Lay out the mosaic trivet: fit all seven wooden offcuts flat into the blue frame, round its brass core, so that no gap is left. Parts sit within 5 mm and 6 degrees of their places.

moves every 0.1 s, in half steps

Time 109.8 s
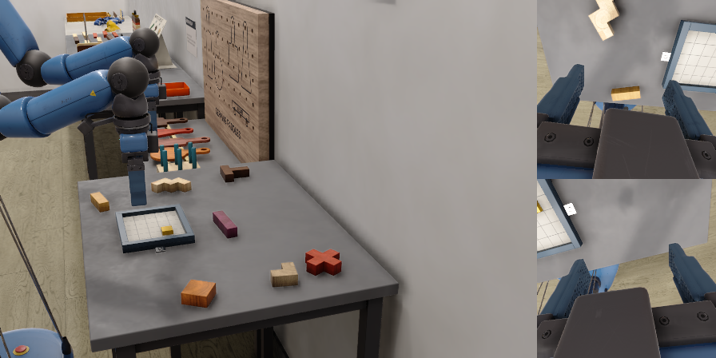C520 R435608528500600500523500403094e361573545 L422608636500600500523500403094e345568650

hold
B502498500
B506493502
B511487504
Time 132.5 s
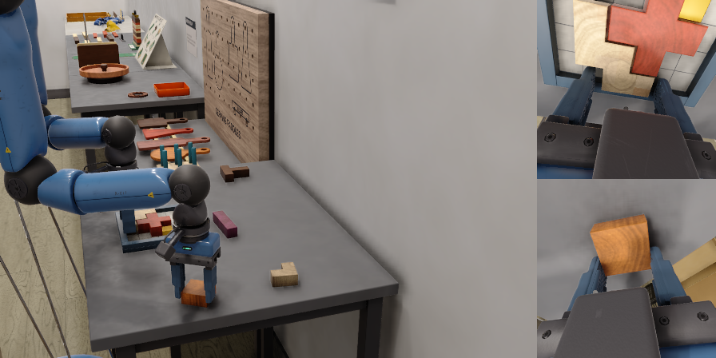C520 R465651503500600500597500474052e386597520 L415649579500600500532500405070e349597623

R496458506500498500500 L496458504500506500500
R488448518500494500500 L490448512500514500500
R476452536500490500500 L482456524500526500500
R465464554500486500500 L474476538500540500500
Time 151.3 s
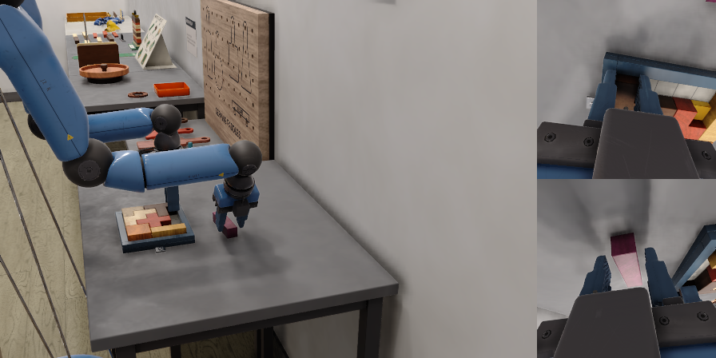C520 R476650579481588543408500460042e411592530 L438650605501600500531500405025e360596621

hold
hold
R500498500500500500460 L500500500500500500517
R500498500500500500460
R500500500500500500460
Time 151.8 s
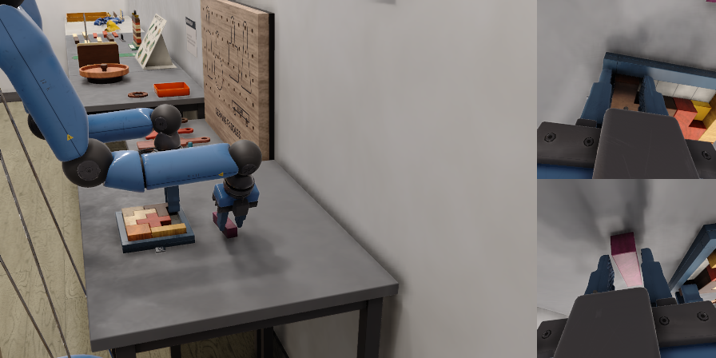C520 R476650579481588543408500460034e411592530 L438650605501600500531500405035e360596621

R500500500500500500466
hold
hold
R500490500 L500490500
R500474500 L500474500
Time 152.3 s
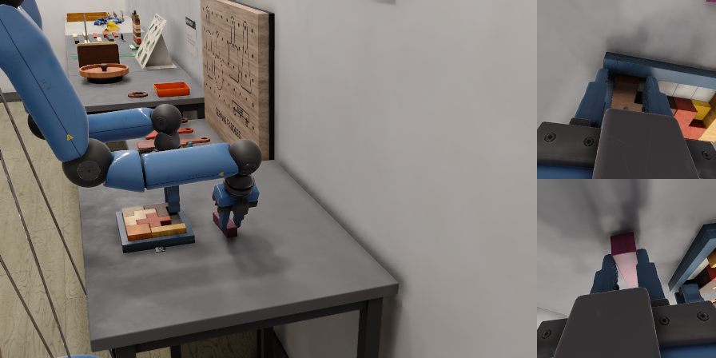C520 R476649579481588543408500460025e411592530 L438650605501600500531500405042e360596621

R492458500 L494458506
R480448500 L486450520500500496500
R464450502502502500500 L474448540500500492500
R448462503502504500500 L457452560500500488500
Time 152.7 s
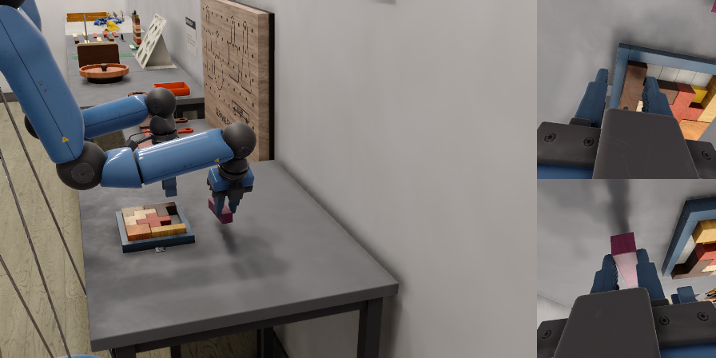C520 R472639579482588543408500461025e407593529 L435639609504600500531499405042e356597622

R434478505500506502500 L453458567500500488500
R426492505500506502500 L455464563502500488500
R426500503500506500500 L467466548502500492500
R432504501500506500500 L482466528500500496500
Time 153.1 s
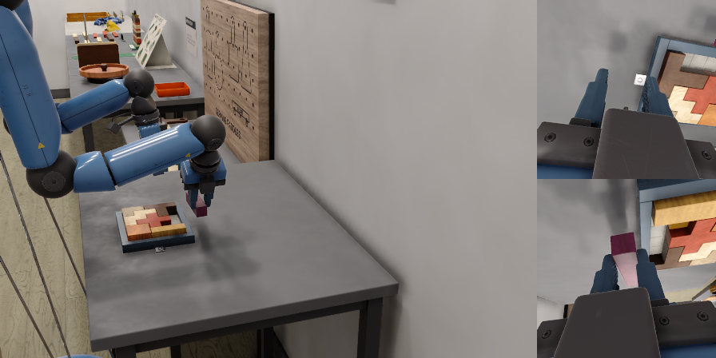C520 R457636580484589544406500465025e393596525 L426630623513599500531496405042e343597623

R444508501500506502500 L492474514500500498500
R458512502 L498488504
R470512502502502500500
R480510502 L500500500
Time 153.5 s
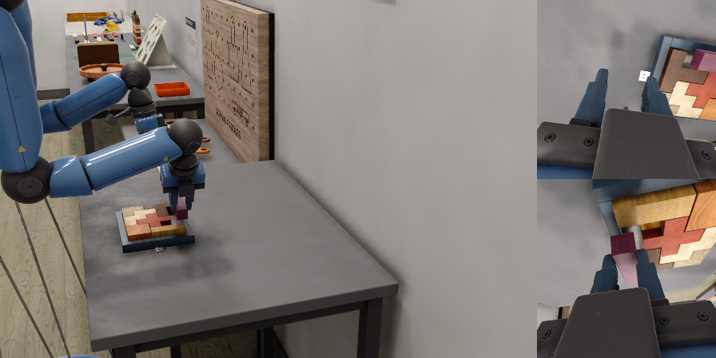C520 R447638580485588544405500468025e384597521 L425627624514599500531496405042e342597623

R488506502
hold
hold
hold
R500502500
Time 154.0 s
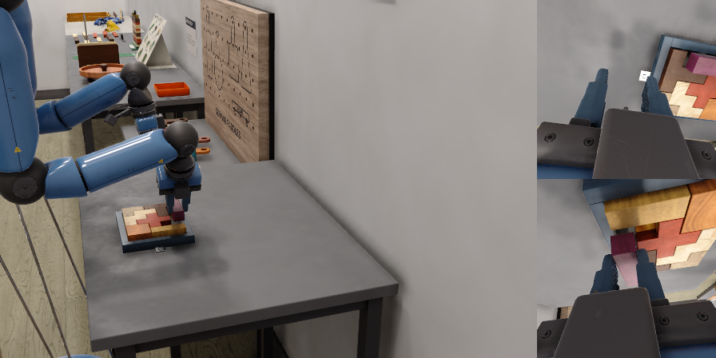C520 R445639580485588545405500468025e382597520 L425627624514599500531496405042e342597623

R498508500
R498512500
R500514500500502500500
R498514498
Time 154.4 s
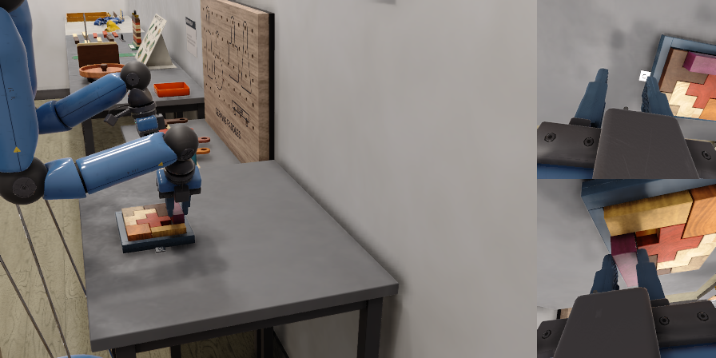C520 R445642581485588545405500469025e382597520 L425627624514599500531496405042e342597623

R498514498
R498514498
R498514500
R500514500
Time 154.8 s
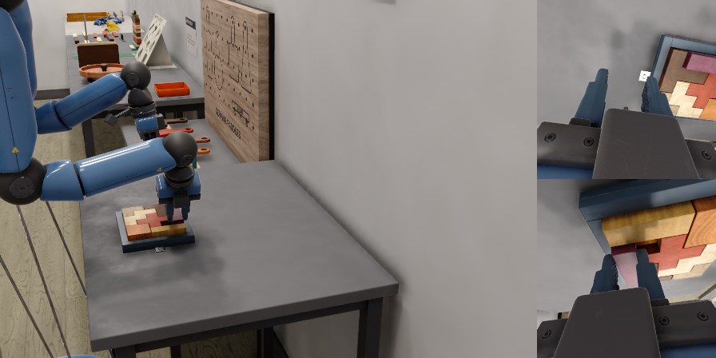C520 R445645580486588545405500469025e381597520 L425627624514599500531496405042e342597623

R500512500
R500508500
R500506500
hold
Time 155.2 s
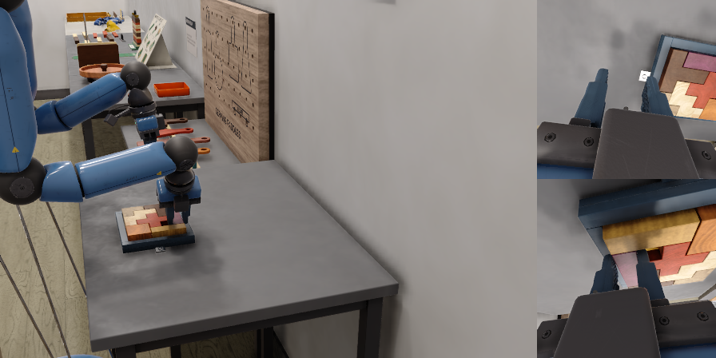C520 R445647580486588545405500469025e381597520 L425627624514599500531496405042e342597623

hold
R500502500500500500517
hold
hold
hold
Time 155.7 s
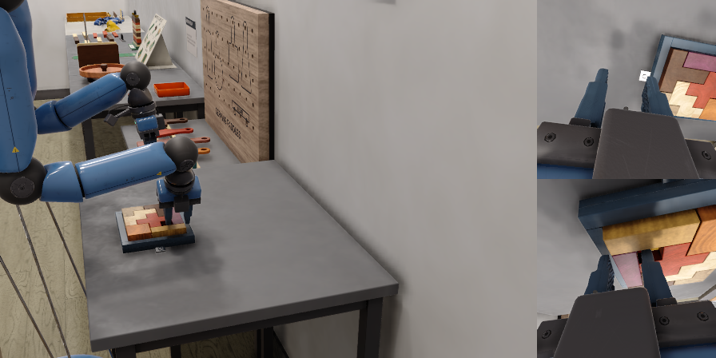C520 R445647580485588545405500469035e381597520 L425627624514599500531496405042e342597623

hold
hold
R498490500
R498474500
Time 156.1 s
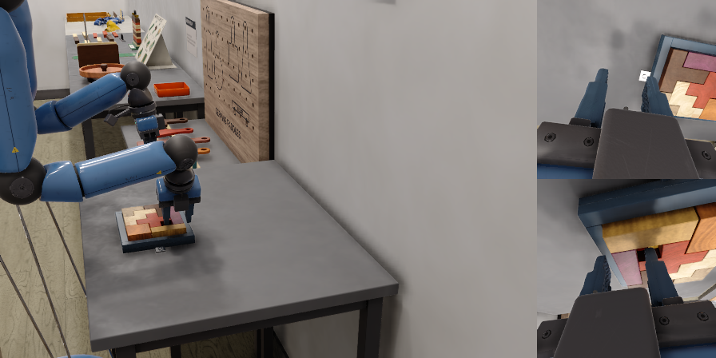C520 R445646580486588545405500469042e381597520 L425627624514599500531496405042e342597623

R500458494498498498500
R502450486494496496500
R504456474488492494500
R506470460484488490500
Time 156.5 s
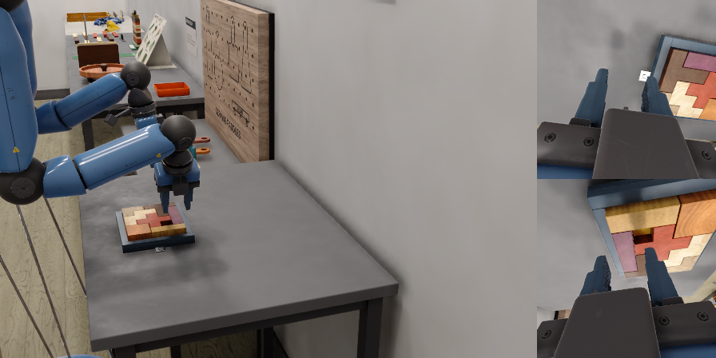C520 R445636576487591539406502465042e381597520 L425627624514599500531496405042e342597623

R509478448480486486500
R509480440476484484500
R509480438476482482500
R511480438476482480500
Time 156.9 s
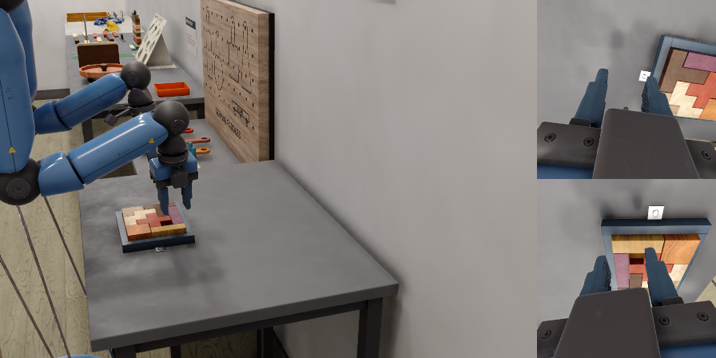C520 R447632563496598521412507453042e380597519 L425627624514599500531496405042e342597623

R511480440478482480500
R509480446480484480500
R509482454484486484500
R508486466488490488500
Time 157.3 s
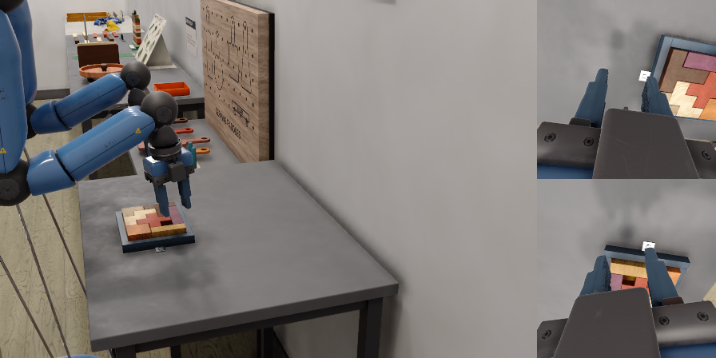C520 R450628552508599509420512442042e376597518 L425627624514599500531496405042e342597623

R504492476492494490500
R502494484494496492500
R502496492
hold
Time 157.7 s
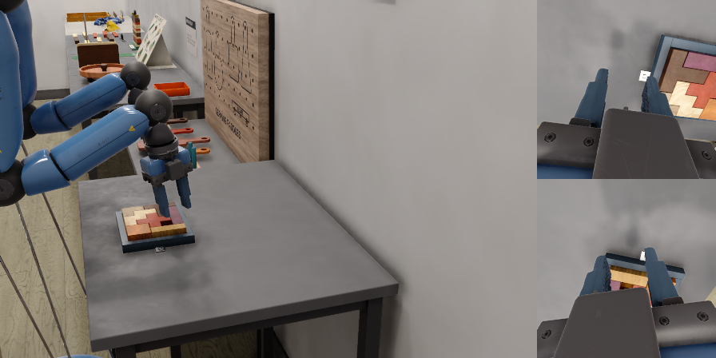C520 R450627549513599505422513439042e374596517 L425627624514599500531496405042e342597623

hold
hold
hold
hold
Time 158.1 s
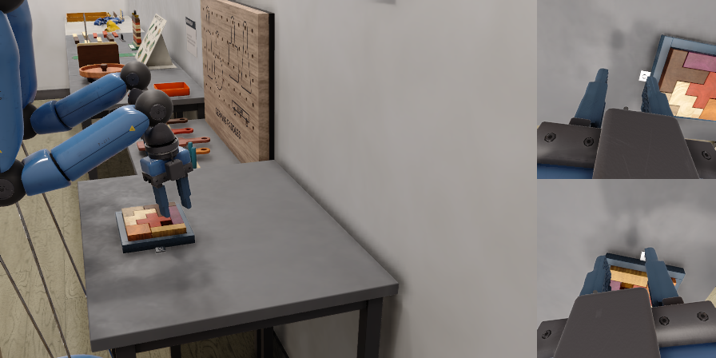C520 R450627549512599505422513439042e374596517 L425627624514599500531496405042e342597623

hold
hold
hold
hold
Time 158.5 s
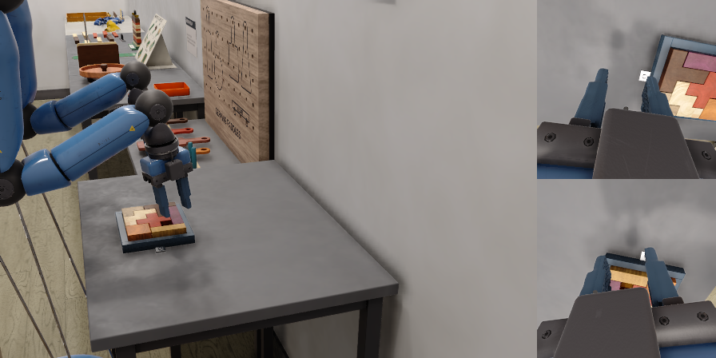C520 R450627549512599505422513439042e374596517 L425627624514599500531496405042e342597623

done
